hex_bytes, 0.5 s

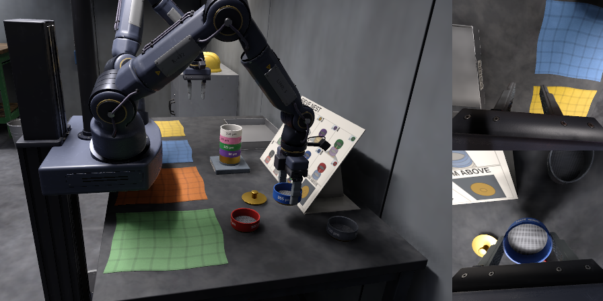R 196 461 863, 1 100 0, 23 0 -97, 79. L -111 340 1469, 0 100 -1, -97 0 -23, 44. Base. Camera 552, 2 37 93, 100 -5 0

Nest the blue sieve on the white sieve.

72E3875B38008008007FD7FC802801800800800998800800800
